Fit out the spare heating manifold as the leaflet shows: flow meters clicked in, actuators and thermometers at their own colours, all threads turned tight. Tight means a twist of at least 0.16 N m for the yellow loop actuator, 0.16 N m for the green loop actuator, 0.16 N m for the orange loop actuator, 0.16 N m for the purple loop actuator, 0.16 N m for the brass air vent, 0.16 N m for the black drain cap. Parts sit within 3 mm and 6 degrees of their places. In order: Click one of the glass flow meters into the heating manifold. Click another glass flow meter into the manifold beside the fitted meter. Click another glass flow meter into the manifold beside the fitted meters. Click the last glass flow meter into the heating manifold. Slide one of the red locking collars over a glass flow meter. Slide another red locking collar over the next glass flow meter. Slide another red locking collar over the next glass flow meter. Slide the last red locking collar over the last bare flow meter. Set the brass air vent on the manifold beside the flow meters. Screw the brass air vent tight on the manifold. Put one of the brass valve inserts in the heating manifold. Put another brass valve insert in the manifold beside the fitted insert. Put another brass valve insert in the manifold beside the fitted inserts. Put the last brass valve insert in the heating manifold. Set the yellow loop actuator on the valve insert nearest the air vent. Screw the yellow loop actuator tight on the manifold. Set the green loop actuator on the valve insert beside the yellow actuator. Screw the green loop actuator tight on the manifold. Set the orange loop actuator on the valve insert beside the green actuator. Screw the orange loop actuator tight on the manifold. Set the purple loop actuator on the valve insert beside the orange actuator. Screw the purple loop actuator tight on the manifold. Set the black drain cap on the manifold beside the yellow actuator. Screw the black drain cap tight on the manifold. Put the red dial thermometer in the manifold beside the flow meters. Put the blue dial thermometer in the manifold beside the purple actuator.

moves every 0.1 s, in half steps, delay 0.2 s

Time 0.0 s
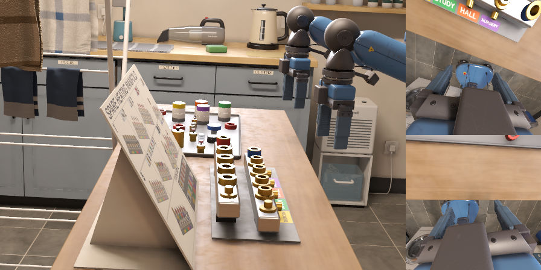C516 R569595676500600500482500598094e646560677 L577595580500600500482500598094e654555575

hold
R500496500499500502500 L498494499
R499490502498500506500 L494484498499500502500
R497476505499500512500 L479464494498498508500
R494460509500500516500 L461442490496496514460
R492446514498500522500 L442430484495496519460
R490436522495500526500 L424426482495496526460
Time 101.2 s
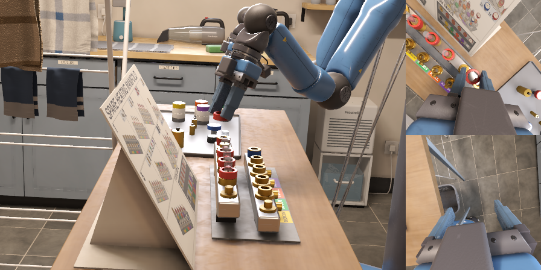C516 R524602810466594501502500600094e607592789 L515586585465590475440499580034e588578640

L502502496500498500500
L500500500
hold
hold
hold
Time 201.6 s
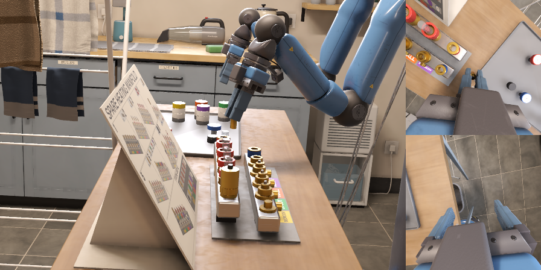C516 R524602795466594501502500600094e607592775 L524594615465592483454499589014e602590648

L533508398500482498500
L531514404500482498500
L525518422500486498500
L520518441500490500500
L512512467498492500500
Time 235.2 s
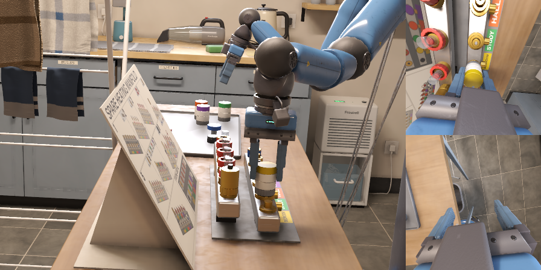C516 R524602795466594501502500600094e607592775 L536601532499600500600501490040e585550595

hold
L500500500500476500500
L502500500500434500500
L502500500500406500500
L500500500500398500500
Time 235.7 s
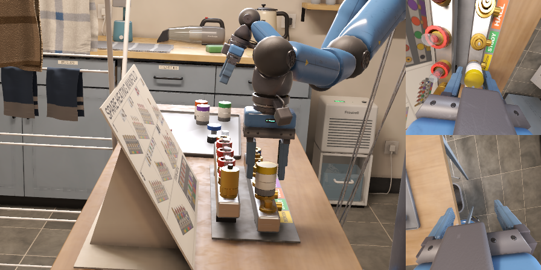C516 R524602795466594501502500600094e607592775 L536601532500600500600500505049e584549595

L500498500500396500500
L500498500500396500500
L500500500500396500500
L500500500500396500500
L502500500500396500500
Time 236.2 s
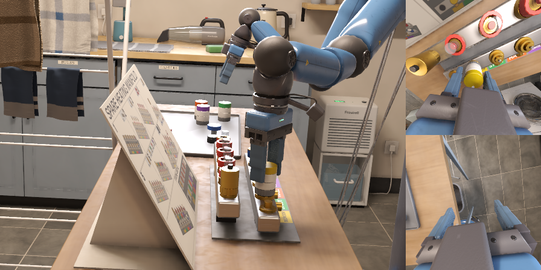C516 R524602795466594501502500600094e607592775 L536601532500600500552500585049e584549595

L502498500500396500500
L500498502500396500500
L500500502500398500500
L500500500500398498500
L500500500500396498500
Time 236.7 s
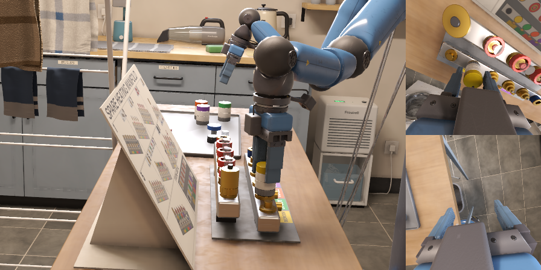C516 R524602795466594501502500600094e607592775 L536601532500600500457500590049e584549595

L500498500498396500500
L502500500498396500500
L500500500500396500500
L500498500500396500500
L500498500498396500500
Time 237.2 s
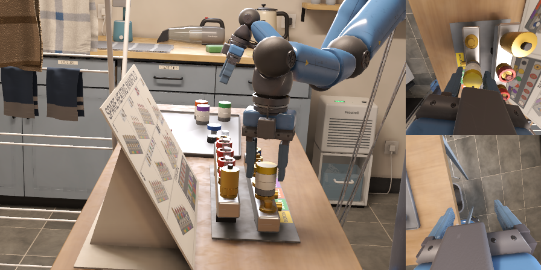C516 R524602795466594501502500600094e607592775 L536601532500600500401500514049e584549595

L502500500498396500500
L500500500500396500500
L500498500500396500500
L500498500498396500500
L502500500498398500500
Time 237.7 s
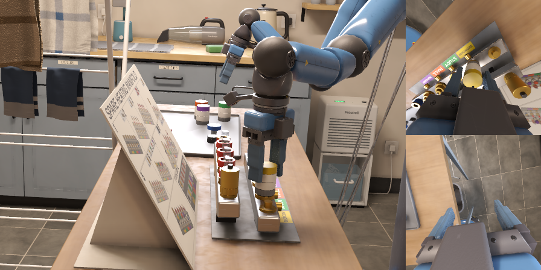C516 R524602795466594501502500600094e607592775 L536601532501600500434501425049e584549595

L500500500500398500500
L500500500500396502500
L500498500498396500500
L502500500500396500500
L500498500500420500500
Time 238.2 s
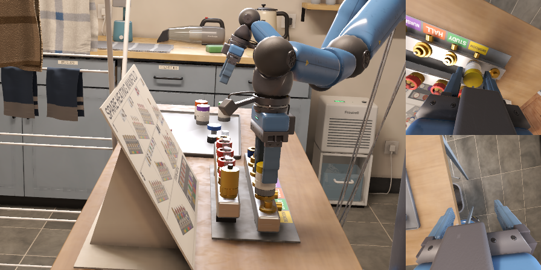C516 R524602795466594501502500600094e607592775 L536601532500600500527500404049e584549595

L500500500500462500500
hold
hold
L502498500500500500460
L502498500500500500460
L500500500500500500460
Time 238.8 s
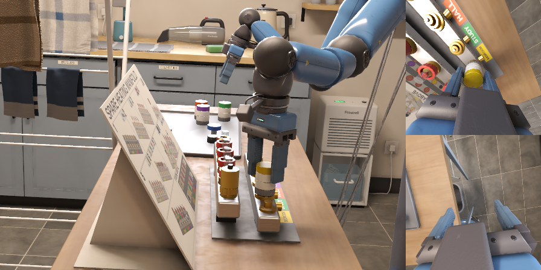C516 R524602795466594501502500600094e607592775 L536601532500600500567500426049e584549595

hold
L500498500500500500460
L500498500500500500490
L500498500500526500490
L500498500500570500490
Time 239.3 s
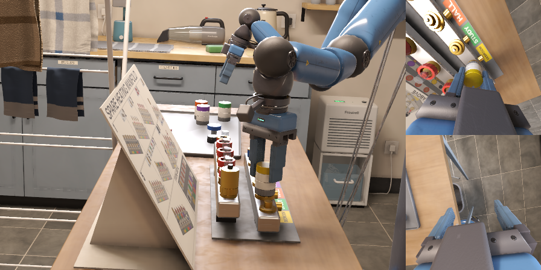C516 R524602795466594501502500600094e607592775 L536601532500600501567500426039e584549595

L500498500500598500500
L500498500500608500500
L500498500500610500500
L500498500500610500500
L500498500502608500500
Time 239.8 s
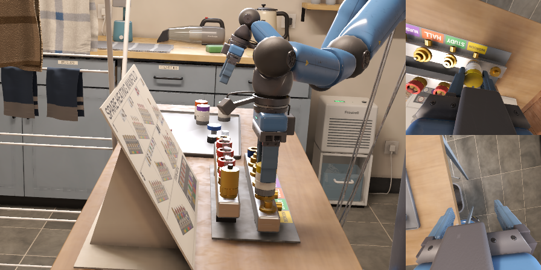C516 R524602795466594501502500600094e607592775 L536601532500600500497500400039e584549595

L500498500502608500500
L500498500502610500500
L500498498502610500500
L500498498502610500500
L500498498502610500500
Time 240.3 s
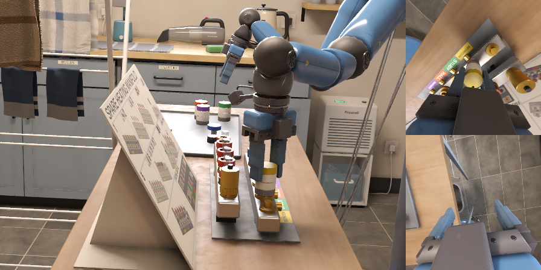C516 R524602795466594501502500600094e607592775 L536601532500600500412500452039e584550596

L498498498502608498500
L498498498502608498500
L498498498502610498500
L498498498500610498500
L498498498500610500500
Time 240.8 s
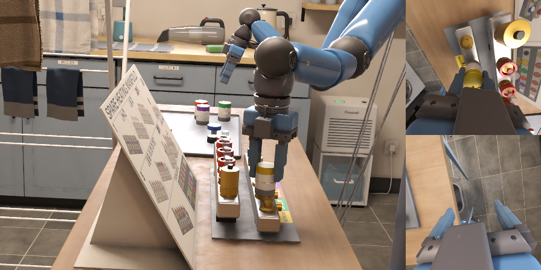C516 R524602795466594501502500600094e607592775 L536601532500600500414500551039e584550595

L498498498500610500500
L498498498500610500500
L498498500500608500500
L498498500500608498500
L496496500500610498500
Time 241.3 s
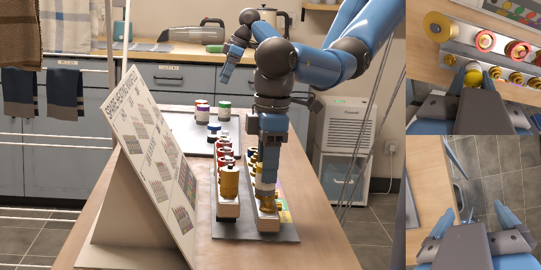C516 R524602795466594501502500600094e607592775 L536601532500600500501500600039e585550595

L498496500500586500500
L498498500500546500490
L500498498500516500490
L500498500500506500490
L500498498500504500490
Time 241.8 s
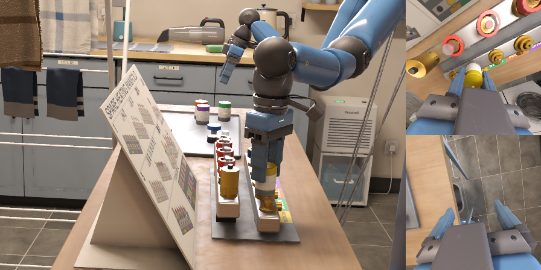C516 R524602795466594501502500600094e607592775 L536601532500600500563500578039e584550595

hold
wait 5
L500498498500504500513
hold
hold
hold
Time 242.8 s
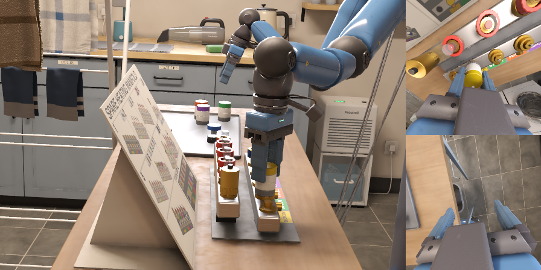C516 R524602795466594501502500600094e607592775 L536601532500600500563500577039e584550595

hold
hold
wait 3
R500498500 L500498500
R500492500e500492500 L500492500e500492500
R500478500e500478500 L500478502e500478500
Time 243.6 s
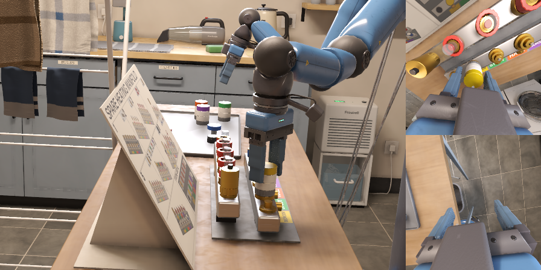C516 R524602795466594501502500600094e607592775 L536601532500600500565500576052e584549595

R500464500e500464500 L500464502e500464500
R502454500e498458500 L502452500e500458500
R502446500e494456502 L502444500e500456498
R500450500e496458502 L502450500e500456500
R500456500e498458500 L500456500e500456500
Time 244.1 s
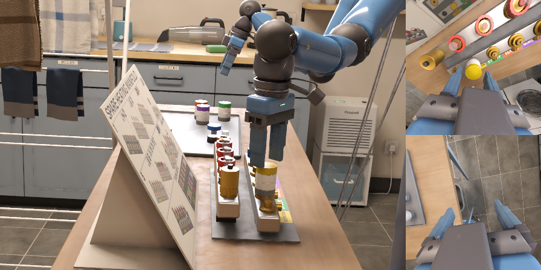C516 R524593795466594501502500600094e607585775 L536592532500600500565500576052e584543595

R500460500e500460500 L500460500e500458500
R500462500e500460500 L500462500e500458500
R500460500e502460500 L500462500e500458500
R502458500e500458500 L500458500e500458500
R502458500e500458500 L500456500e500458500
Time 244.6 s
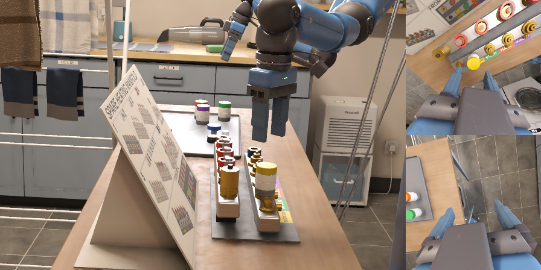C516 R524581795466594501502500600094e606573775 L536580532500600500565500576052e584531595

R500464500e502460500 L500462500e500460500
R500474500e506464498 L500474500e500464500
hold
hold
hold
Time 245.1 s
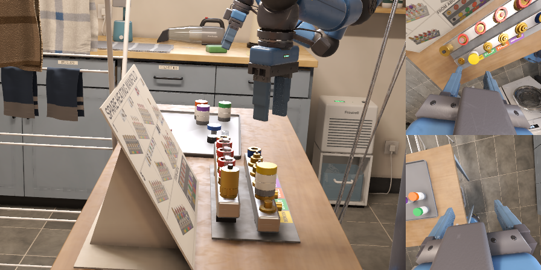C516 R524572795466594501502500600094e607562775 L536571532500600500565500576052e584520595

hold
hold
L502498506
L501498514500498500500
L498498532496494502500
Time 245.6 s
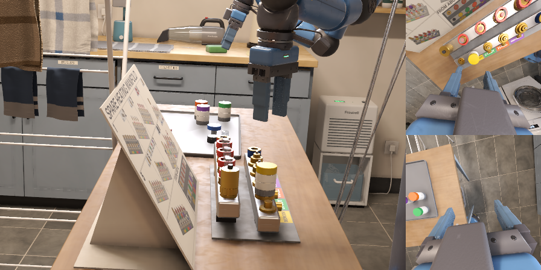C516 R524572795466594501502500600094e607562775 L536571532500600500565500576052e584519595

L494500554494490506503
L491500574489486511500
L490500586485482517500
L492500596487480519500
L491498604489480519500
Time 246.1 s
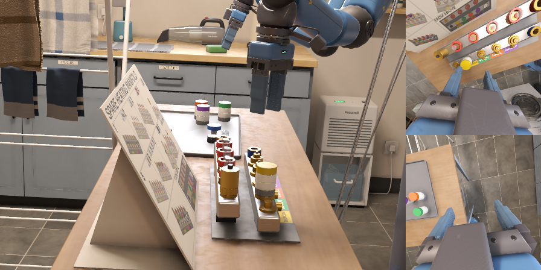C516 R524572795466594501502500600094e607562775 L534571545494600493557509582052e587533605

L489498607493480518500
L489500609499480516500
L491500610503480516500
L490500612505480514500
L490500614507480513500
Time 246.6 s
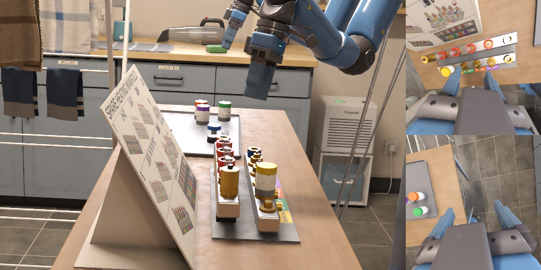C516 R524572795466594501502500600094e607562775 L532570574480596483538524589055e596552627

L490500614509480513500
L490500614511480511500
L490500614513480509500
L492502614514482507500
L492504614516482507500
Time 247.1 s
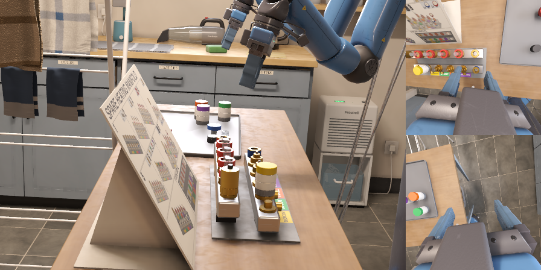C516 R524572795466594501502500600094e607562775 L529570605472595485517521596055e604560643

L490506614518480505500
L490510614518480505500
L492518614518482503500
L492526612518482501500
L495532610516482499500
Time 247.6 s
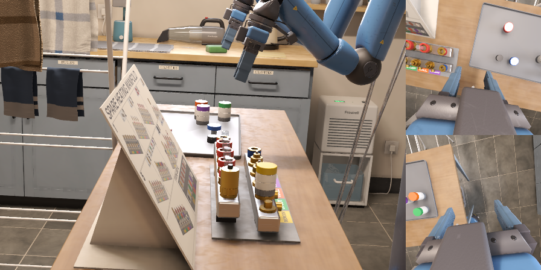C516 R524572795466594501502500600094e607562775 L527572636469595493498507600055e609563653

L495536610516482497500
L495540610517482493500
L497542608515482489500
L497544608513482485500
L497544606509482483500
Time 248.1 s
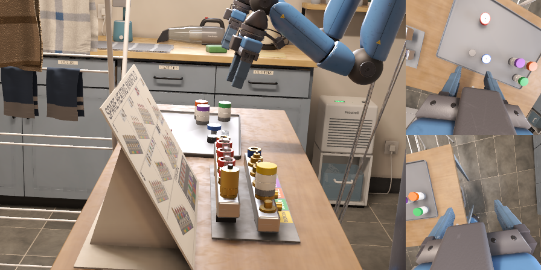C516 R524572795466594501502500600094e607562775 L526582666473596501481493598055e612564659

L497542606507480482500
L499542606503480480500
L499540606501480480500
L497538606499480482500
L497534604499480486500
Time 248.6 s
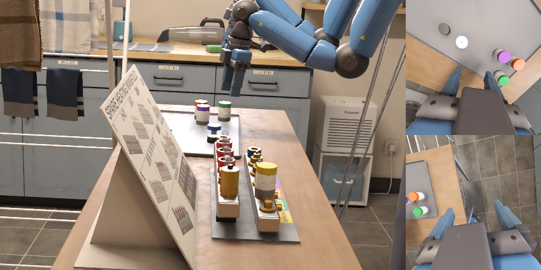C516 R524572795466594501502500600094e607562775 L525594695489599503462493592055e604561667

L497530604497480488500
L498524590499482492500
L497516572500486498500
L497508548500492500500
L498502524502496500500
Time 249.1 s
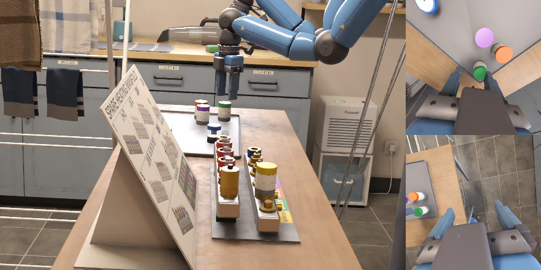C516 R524572795466594501502500600094e607562775 L524602721500600500445500584055e593554680

L499502508502498500500
hold
hold
L500498500
hold
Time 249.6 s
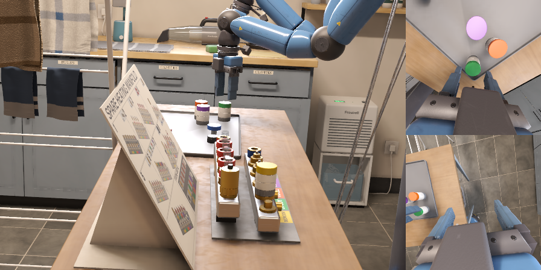C516 R524572795466594501502500600094e607562775 L524603726500600500443500582055e591552684

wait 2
L500504498
L498510496
L500522496
L500534498
L500540500
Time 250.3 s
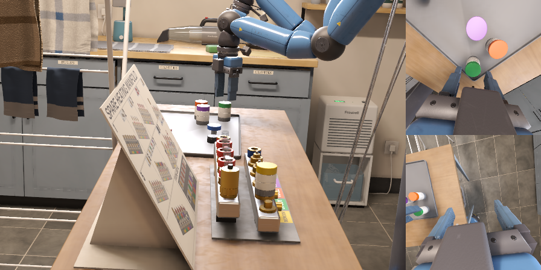C516 R524572795466594501502500600094e607562775 L524604725500600500443500582055e591552684

L500538500
L502526500
L502512500
L500504500
hold
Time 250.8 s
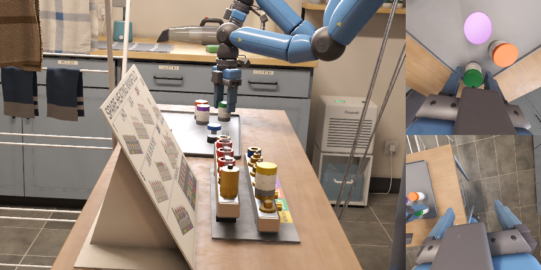C516 R524572795466594501502500600094e607562775 L524613725501600500443500582055e592552683

hold
L500498500500500500460
L502500500500500500460
L500500500500500500460
hold
L500498500
L502498500500500500460
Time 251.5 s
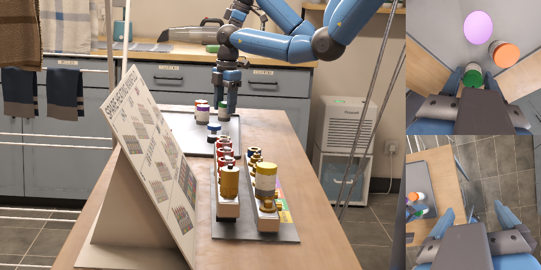C516 R524572795466594501502500600094e607562775 L524614725500600500443500582050e592553683

L502500500500500502490
L500500500500500502490
L500498500500500500490
hold
hold
hold
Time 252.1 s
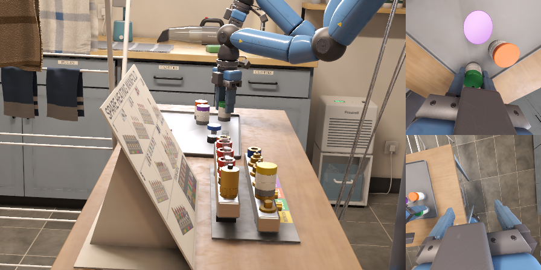C516 R524572795466594501502500600094e607562775 L524614725500600500443500582039e592553683

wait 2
L500490496500498500500
L501476488500496500500
L502454468502492502500
L504434448504486506500
L503428430505480510500
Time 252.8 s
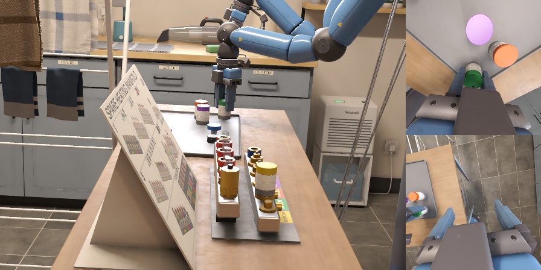C516 R524572795466594501502500600094e607562775 L524612724500600500441500581039e592553683

L504430418507476513500
L504434412507474513500
L502436410505474512500
L502448406503474510500
L505462400502472506500
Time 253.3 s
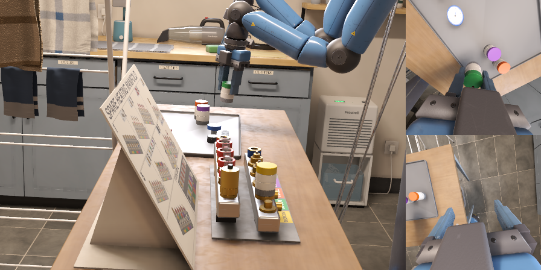C516 R524572795466594501502500600094e607562775 L525593705489599505428489568039e601559672

L507480394500470502500
L505494390500468502500
L506500388500468502500
L508500388500468502500
L508498388498468502500
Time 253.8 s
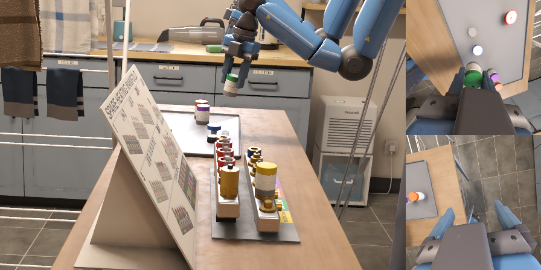C516 R524572795466594500502500600094e607562775 L526584677482598504413483546039e607562663

L508500388498470500500
L508500388500470500500
L508500388500468500500
L508500388498468498500
L510500388498470498500
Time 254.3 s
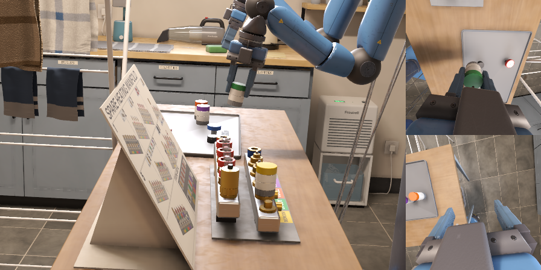C516 R524572795466594501502500600094e607562775 L528584647481598499404481519039e610563656

L509498390500470498500
L507498390500468498500
L507500390500468496500
L508500388500468496500
L510498388502470496500
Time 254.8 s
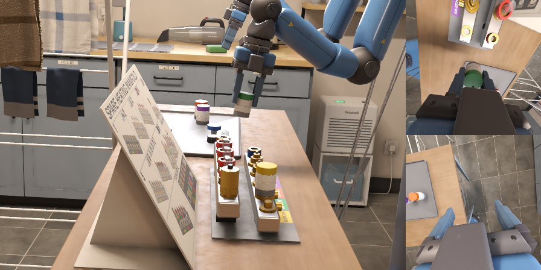C516 R524572795466594501502500600094e607562775 L530585616484599494402483489039e606561647

L509498390502470496500
L509498392502468496500
L509498392504468494500
L509500392507470492500
L511504393507470492500
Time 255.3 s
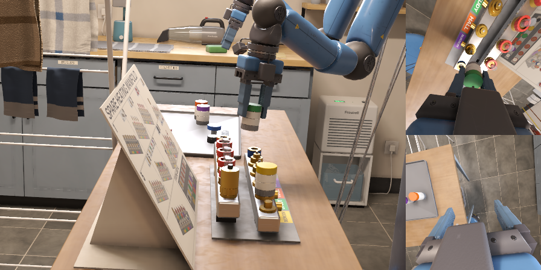C516 R524572795466594501502500600094e607562775 L533585586490599493409488461039e599556634

L511514397507470492500
L509524402507472492500
L507532420504478494500
L504534442502484498500
L502524466500490500500
